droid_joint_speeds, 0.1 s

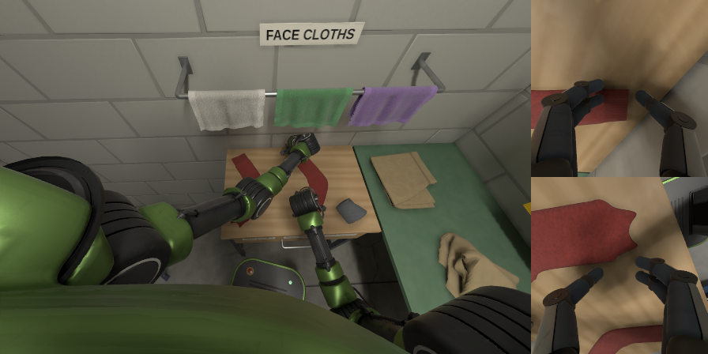R joints -33 -9 113 -29 -76 -134, 421 -59 841, 0 -1 -100, -97 24 -1, 44, tips 0 -31 146, 12 30 146, -12 30 146. L joints -26 36 49 -45 -68 -101, 696 28 835, 13 3 -99, 74 66 12, 44, tips 0 31 145, 12 -30 147, -12 -30 147. Torso joints 648. Base. Head 14 60. Camera 95 28 1637, 49 11 -87, 24 -97 1

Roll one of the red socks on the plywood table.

[-0.14, 0.03, -0.01, -0.10, -0.09, 0.09, 0.65, 0.000, 0.000, 0.000, 0.000, 0.000, 0.000, 0.000, 0.000, 0.000, 0.06, -0.13, 0.26, 0.07, -0.03, -0.12, 0.65, 0.000, 0.000, 0.000, 0.000, 0.000, 0.000, 0.000, 0.000, 0.000, 0.000, 0.048, -0.169, -0.02, 0.00, 0.00]
